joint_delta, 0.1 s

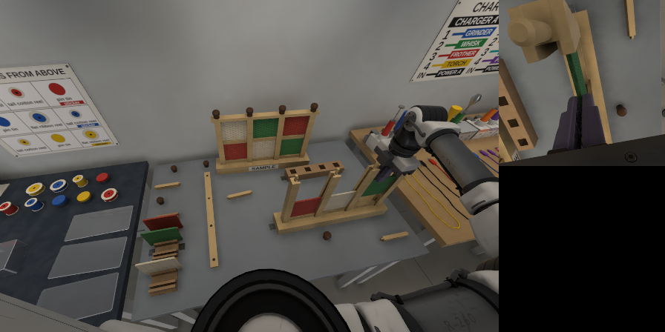R joints 71 92 -89 82 -88 91 -104, 749 -292 942, 0 1 -100, -90 -43 0, 4. Torso joints 664. Base. Head 14 48. Camera 247 19 1454, 65 16 -74, 24 -97 0

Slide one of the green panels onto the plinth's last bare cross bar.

R502471474503474469501496 B500500500
